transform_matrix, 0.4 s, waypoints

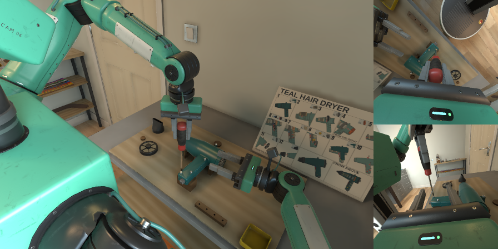R 471 -176 176, -17 99 0, 99 17 -1, 56. L 425 -68 251, 0 -1 -100, -54 84 -1, 29. Base. Camera 39 -394 651, 64 51 -58, 63 -77 2
right matrix: 0.010 0.985 -0.172 0.471 0.000 0.172 0.985 -0.176 1.000 -0.009 0.002 0.176; gripper: 0.056
left matrix: -0.845 -0.535 -0.002 0.425 -0.535 0.845 -0.010 -0.068 0.007 -0.007 -1.000 0.251; gripper: 0.029
base: 0.000 0.000 0.000

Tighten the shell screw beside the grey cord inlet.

right matrix: 0.009 0.985 -0.172 0.471 -0.002 0.172 0.985 -0.176 1.000 -0.008 0.003 0.176
left matrix: -0.974 -0.227 -0.007 0.423 -0.227 0.974 -0.006 -0.067 0.008 -0.005 -1.000 0.242; gripper: 0.000
